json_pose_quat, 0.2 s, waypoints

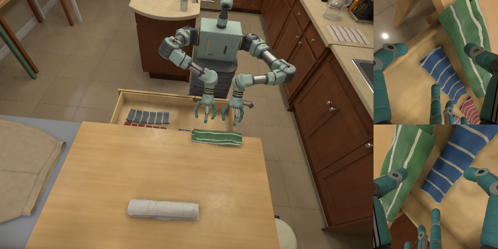R 588 -54 889, 57 0 -83, -83 0 -57, 95, tips 0 -56 147, 48 28 146, -48 28 146. L 589 115 890, 57 0 -82, 82 0 57, 96, tips 0 56 147, 48 -28 147, -48 -28 147. Base. Camera 1330 -179 1848, -58 1 -82, -8 99 7
{"right": {"position": [0.588, -0.054, 0.889], "rotation": [0.210, -0.674, 0.677, -0.208], "gripper": 0.095, "thumb": [0.000, -0.056, 0.147], "index": [0.048, 0.028, 0.146], "middle": [-0.048, 0.028, 0.146]}, "left": {"position": [0.589, 0.115, 0.890], "rotation": [0.210, 0.677, 0.674, 0.209], "gripper": 0.096, "thumb": [0.000, 0.056, 0.147], "index": [0.048, -0.028, 0.147], "middle": [-0.048, -0.028, 0.147]}, "base": [0.000, 0.000, 0.000]}

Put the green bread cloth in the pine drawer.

{"right": {"position": [0.619, -0.058, 0.871], "rotation": [0.221, -0.671, 0.673, -0.221], "thumb": [0.000, -0.055, 0.147]}, "left": {"position": [0.620, 0.111, 0.872], "rotation": [0.219, 0.674, 0.671, 0.220], "index": [0.047, -0.028, 0.147], "middle": [-0.049, -0.028, 0.147]}}
